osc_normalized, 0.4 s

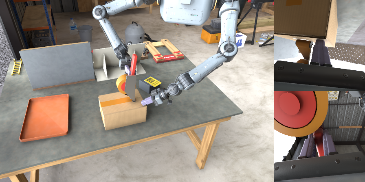R 491 -230 331, 85 53 1, -52 84 -15, 22. L 530 -146 153, 13 -82 -56, 99 16 1, 0. Base. Camera 1478 48 999, -76 -19 -62, -25 97 1

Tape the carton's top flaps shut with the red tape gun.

[-0.290, 0.464, -0.036, -0.321, -0.206, -0.004, 1.00, 0.000, 0.000, 0.000, 0.000, 0.000, 0.000, 1.00, 0.000, 0.000, 0.000]
